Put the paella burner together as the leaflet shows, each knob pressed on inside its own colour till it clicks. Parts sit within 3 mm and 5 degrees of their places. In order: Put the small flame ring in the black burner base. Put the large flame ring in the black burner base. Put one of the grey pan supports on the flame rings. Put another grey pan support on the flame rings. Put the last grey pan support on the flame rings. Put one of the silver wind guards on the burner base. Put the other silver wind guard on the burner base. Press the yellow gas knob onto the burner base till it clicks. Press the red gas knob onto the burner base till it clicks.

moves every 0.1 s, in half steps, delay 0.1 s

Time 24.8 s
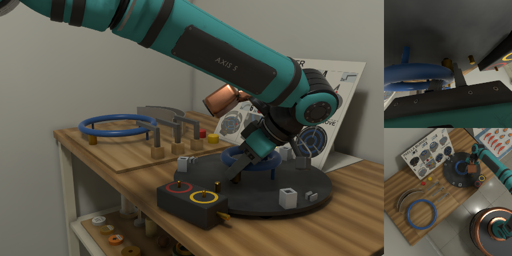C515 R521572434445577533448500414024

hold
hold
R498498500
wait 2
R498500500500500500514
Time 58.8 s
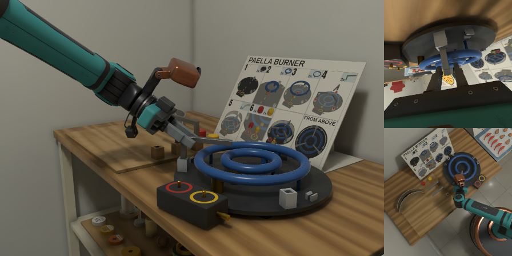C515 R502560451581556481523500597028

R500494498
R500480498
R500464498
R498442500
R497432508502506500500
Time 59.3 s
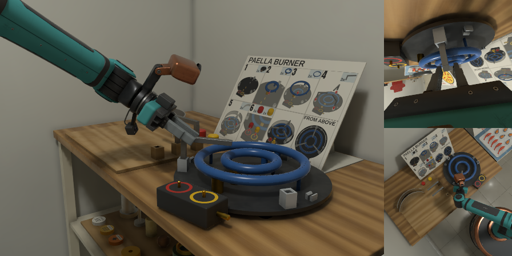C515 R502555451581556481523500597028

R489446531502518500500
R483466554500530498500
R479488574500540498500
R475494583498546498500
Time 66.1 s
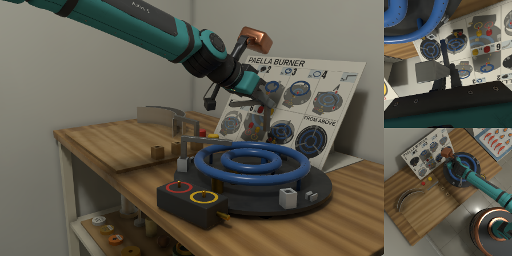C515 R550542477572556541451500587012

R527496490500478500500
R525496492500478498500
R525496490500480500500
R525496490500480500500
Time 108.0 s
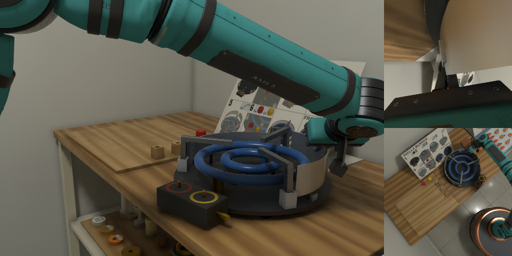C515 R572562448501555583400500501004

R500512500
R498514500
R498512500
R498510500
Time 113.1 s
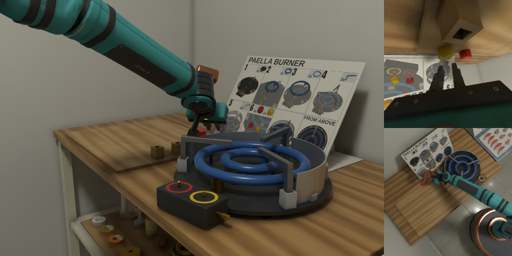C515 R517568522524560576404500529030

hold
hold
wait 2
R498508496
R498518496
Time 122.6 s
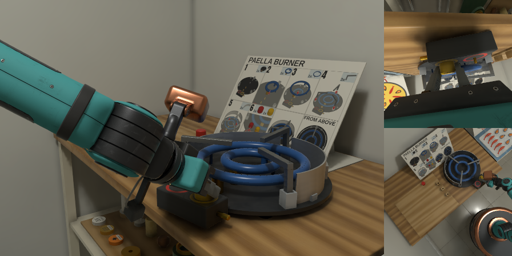C515 R507568404548560564420500560033

hold
hold
R498498500500500500500
hold
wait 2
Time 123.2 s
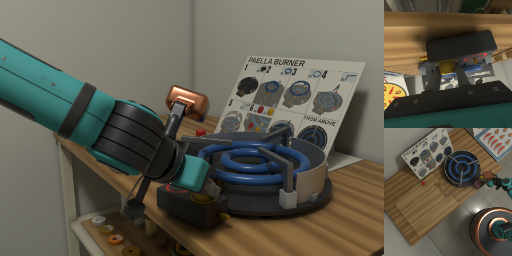C515 R507568404548560563420500560033

hold
R498498500
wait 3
R498498500500500500521
hold
hold
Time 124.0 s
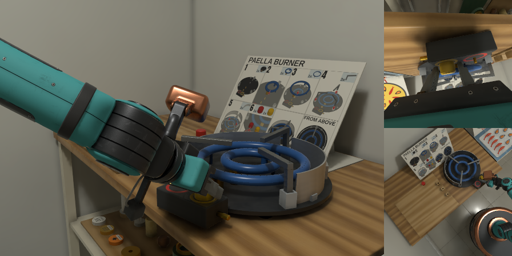C515 R507568404548560564420500560053

hold
R500492500
R502474502500500498500
R502452504
R502426504
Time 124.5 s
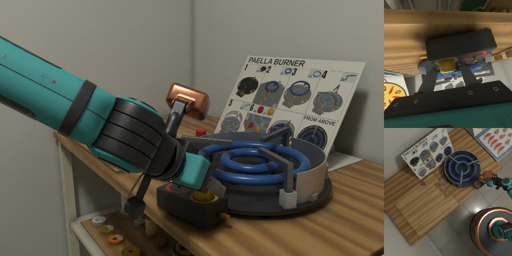C515 R507566404548560564420500560054

R501410512
R499406534502502498500
R498418564
R499444600500504500500
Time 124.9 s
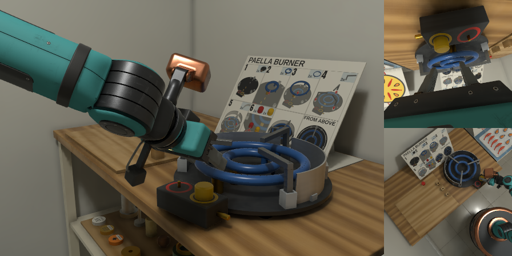C515 R508553407549560563420501561054

R499468625500504500500
R499486641500506500500
R497494645502506500500
R497496647502506500500
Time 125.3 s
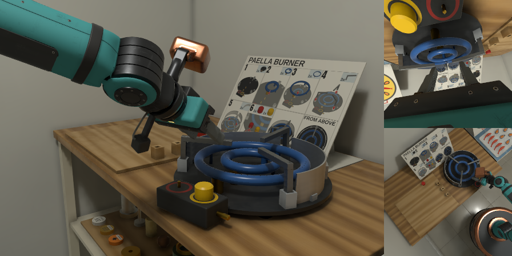C515 R508548429551561561423501563054

R497496647
R497498649502504500500
R495498649502504500500
R495498649502506500500
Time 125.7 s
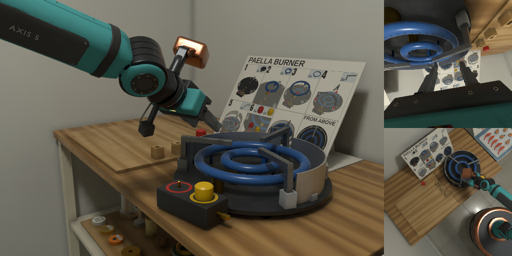C515 R508548450552560560424500565054

R495498649
R497496649502504500500
R497496649502504498500
R497496647500506500500
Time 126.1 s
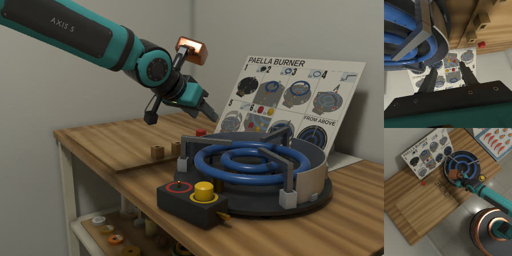C515 R508548473554560559426500567054

R495498647
R497496647502506500500
R497498647502506500500
R497496647
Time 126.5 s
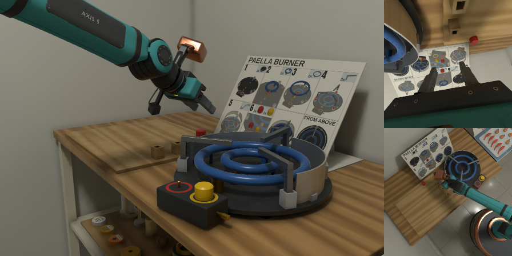C515 R508548497556561557428500570054

R497500645502506500500
R497504645
R498518637502506500500
R499544621
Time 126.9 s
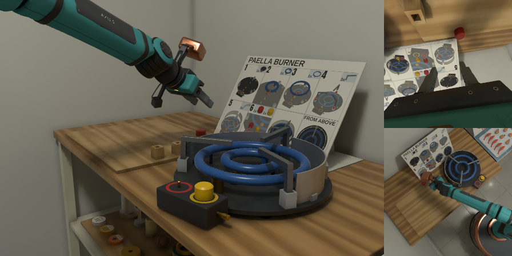C515 R508549520557561555431500572054

R499568597
R500582562
R499582534
R499568512
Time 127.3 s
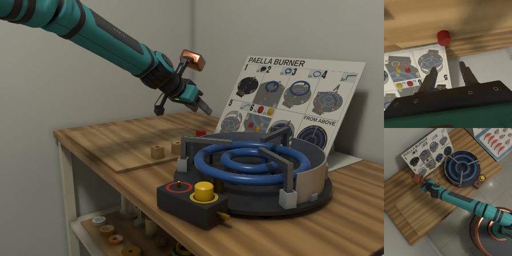C515 R508560535558561554432500573054

R498550504
R498530498
R498514498500502500500
hold
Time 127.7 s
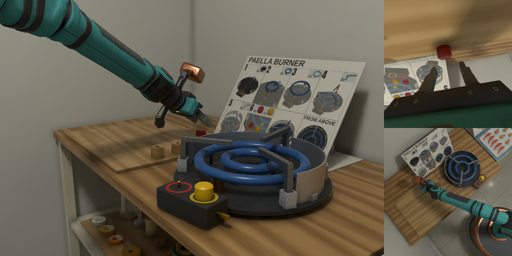C515 R508568537558560555432500573054

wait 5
R500496496
hold
hold
hold
R500506498
R500518498
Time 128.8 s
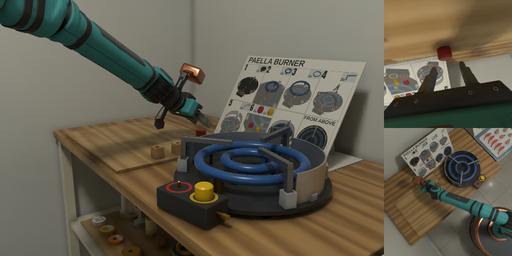C515 R508568536559560554432500574054

R500530498
R500534498
R498532496
R498526496
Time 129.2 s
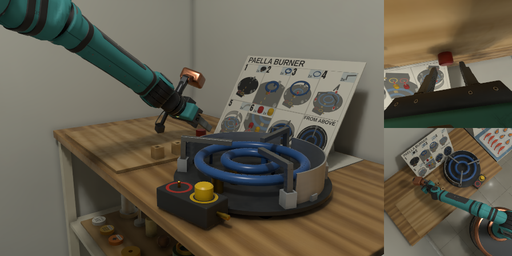C515 R509573536559560554432500574054

R498516496
R500508498
hold
hold
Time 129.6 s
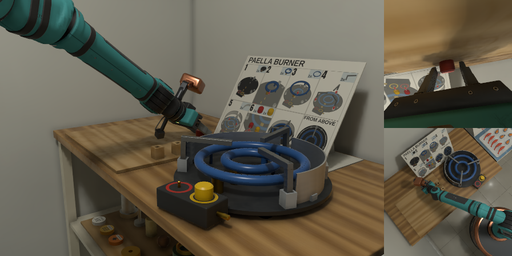C515 R508576536559560554432500574054

hold
hold
R498496498500498500460
R498496498500498500460
R498496498500500500460
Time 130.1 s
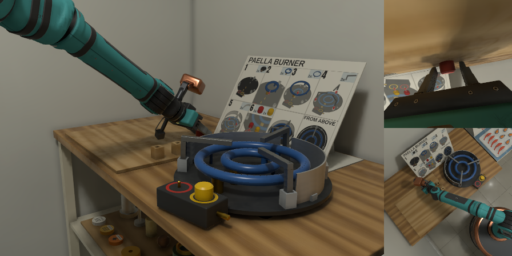C515 R508577536558560554432500573054

hold
R500496498
R500496498500500498460
hold
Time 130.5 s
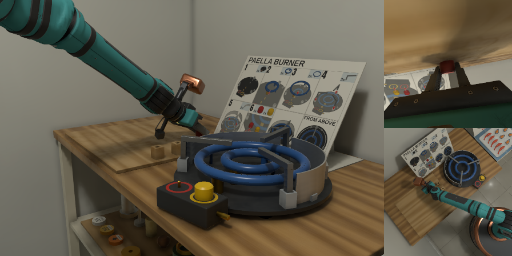C515 R508576536558561554432500573033

hold
hold
hold
R500480498
R500462498
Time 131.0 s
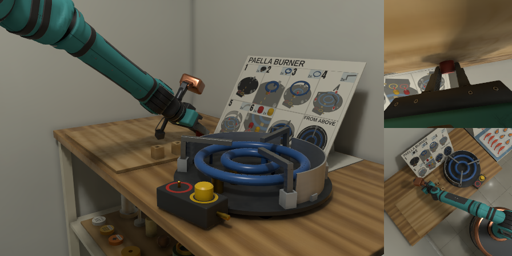C515 R508576536559560554432500573032

R500436496
R498416496
R497394492
R496380482
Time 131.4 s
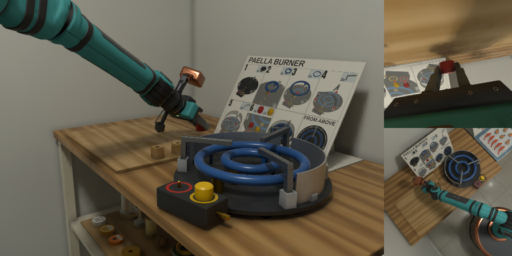C515 R509569536559560554432501573032

R494386454
R491400422
R488432391
R486462371
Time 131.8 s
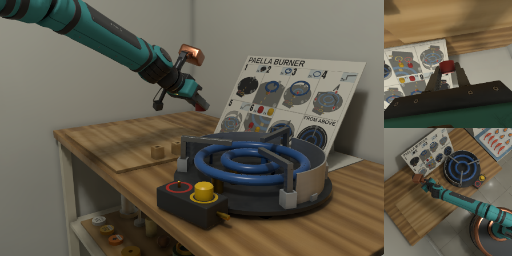C515 R508552531559560554432501573032

R485484361
R485494357
R485496357
R485498357
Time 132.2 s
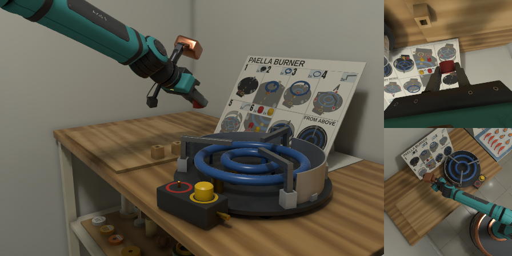C515 R505547508559560555432500573032

R483498357
R485498355
R483498355
R485498355
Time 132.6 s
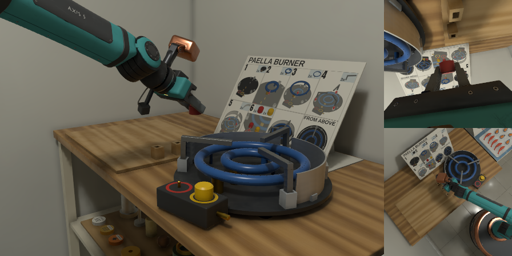C515 R503547488559560555432500573032

R485498355
R485498355
R485498355
R485498357
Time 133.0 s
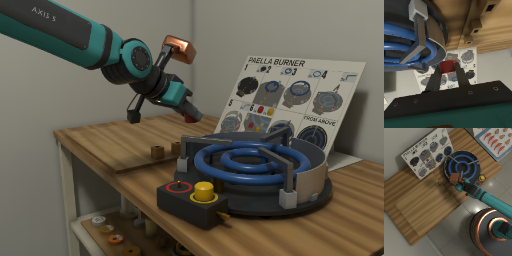C515 R501547465559560555432500573032

R485498357
R485498357
R483498357500500500500
R485500359
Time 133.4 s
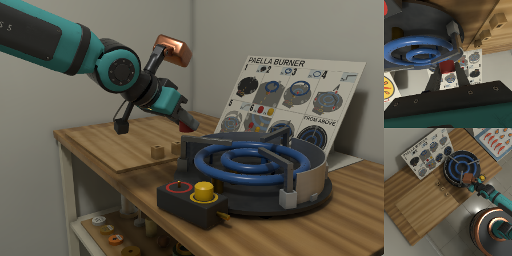C515 R498547443559560554432500573032

R486516367
R487536381
R490556413
R493568444
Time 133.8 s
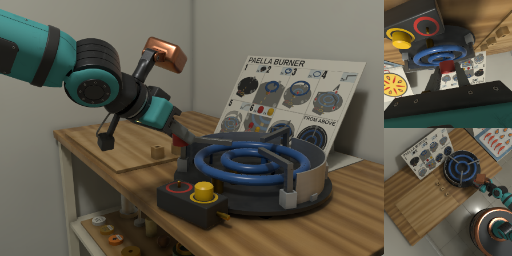C515 R496549421558560555432500573032

R497566472
R499554488
R500534496
hold
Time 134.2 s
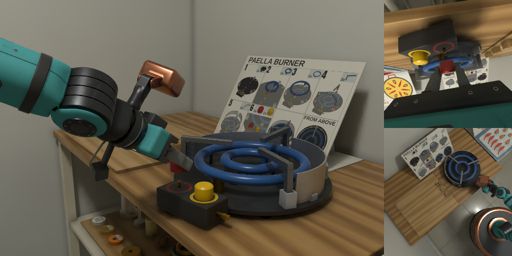C515 R495560414559560555432500573032

R498504498
hold
hold
hold
hold
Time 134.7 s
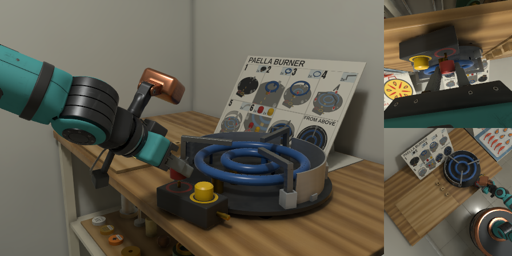C515 R495562414559560554432500573032

hold
hold
hold
hold
R498500502
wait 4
R498500498
R498504498
R498508498
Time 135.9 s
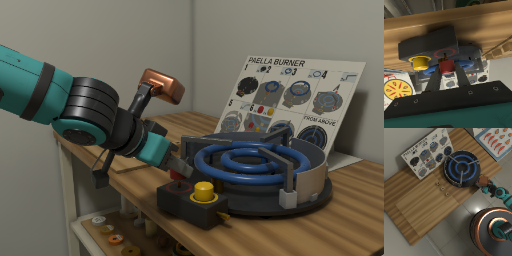C515 R495562415559560554432500573032

R498512500
R498514500
R498514500
R498514500
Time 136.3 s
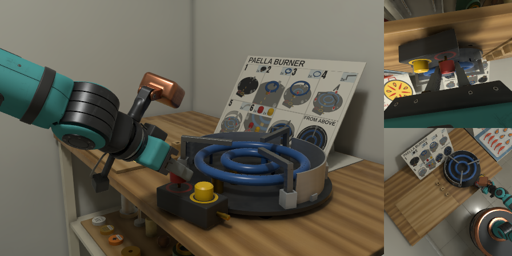C515 R495564415559560554432500573032

R500514500
R498516498
R498522500
R498518500
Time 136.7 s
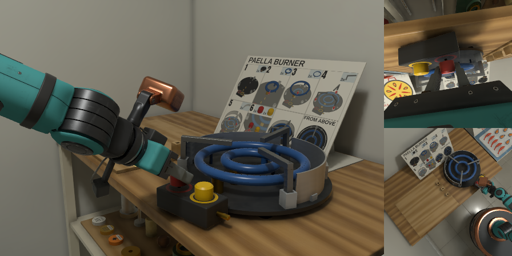C515 R495566415559559555432500573033

R498514500500500502500
R498518500
R498520500
R498520500
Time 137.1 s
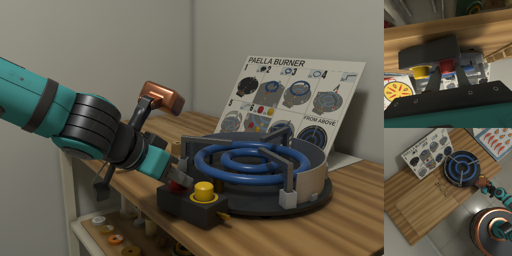C515 R495568415559559555432500573033

R498518500
R498514500
R498508500
R498504500
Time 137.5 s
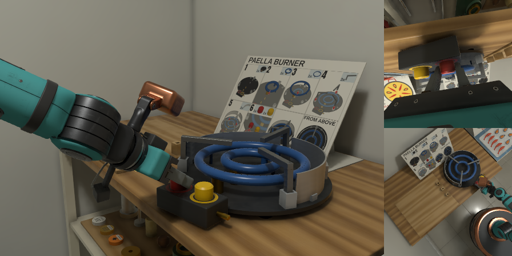C515 R495568415559559555432500573033

R498498500
R498494500
hold
hold
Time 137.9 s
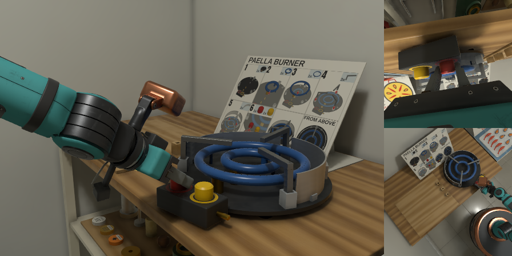C515 R495568415558560555432500573033

hold
hold
R498498500
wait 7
R498498500500500500523
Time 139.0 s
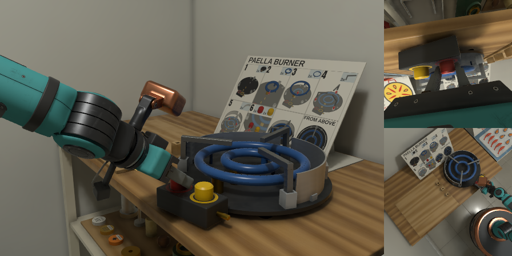C515 R495568415558560554432500573032

hold
hold
hold
hold
R498484498
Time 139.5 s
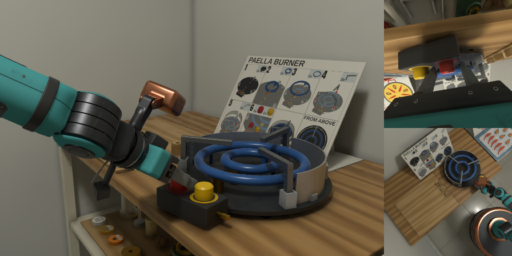C515 R495568415558560554432500573055

R498466498
R491444493
R483426485
R472410474
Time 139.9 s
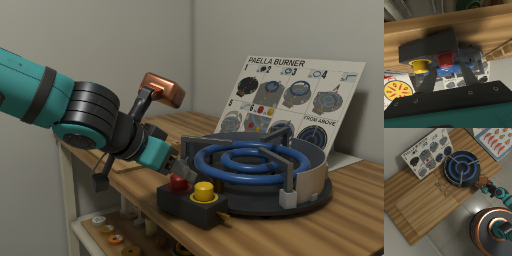C515 R495563414558560554432500573055

R461400463
R458404460
R460410461
R467428469
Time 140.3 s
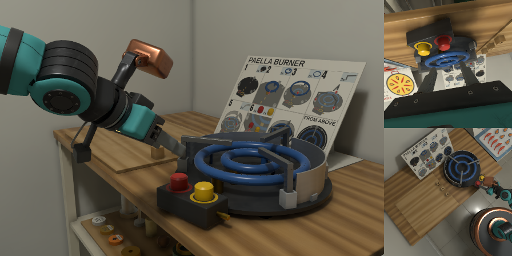C515 R489546408558560554432500573055

R474444476
R482462484
hold
hold
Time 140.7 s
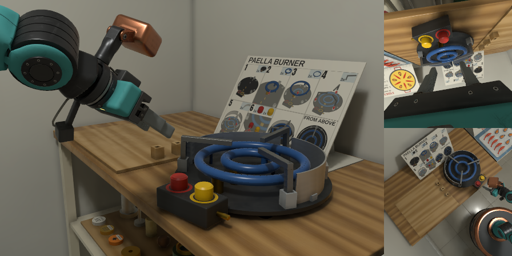C515 R485539406558560554432500573055

R498496498
hold
hold
hold
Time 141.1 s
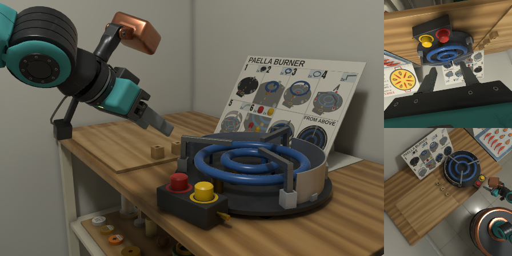C515 R485539405558560554432500573055

hold
hold
hold
hold
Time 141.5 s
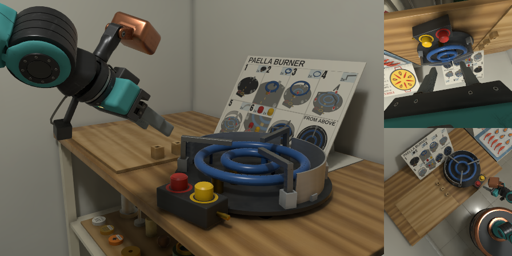C515 R485539405558560554432500573055

done
